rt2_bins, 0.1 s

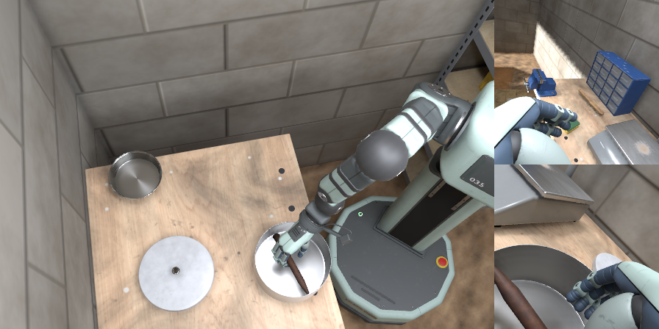R 448 -306 89, 18 16 -97, 87 -48 9, 34, tips 12 15 105, 18 62 105, 4 62 105, -11 63 102. L 408 65 495, 49 -73 -48, -77 -62 16, 81, tips 13 10 103, 18 -89 104, 3 -89 105, -11 -90 102. Camera 794 -263 1320, -37 -21 -91, -54 84 3

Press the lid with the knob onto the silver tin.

0 129 129 131 121 127 127 147 128 128 128 128 128 128 128 128 128 128 128 128 128 128 128 128 128 128 0 128 128 128 128 128 128 128 128 128 128 128 128
